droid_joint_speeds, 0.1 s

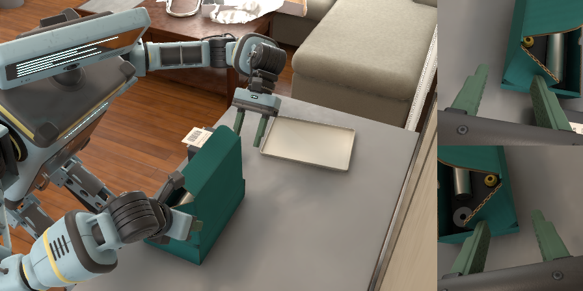R joints 116 44 -56 91 -70 84 -44, 578 -158 182, 4 67 -74, 100 1 7, 48. L joints 119 42 -61 90 -69 82 -42, 578 138 186, 4 -67 -74, -100 1 -5, 49. Torso joints 257. Base. Camera 957 -694 949, -37 67 -65, 88 47 -2

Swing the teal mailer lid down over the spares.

[-0.03, -0.13, -0.06, 0.13, -0.12, -0.14, 0.19, 0.57, -0.01, -0.18, -0.06, 0.07, -0.13, -0.13, 0.19, 0.56, 0.000, 0.000, 0.000, 0.00]
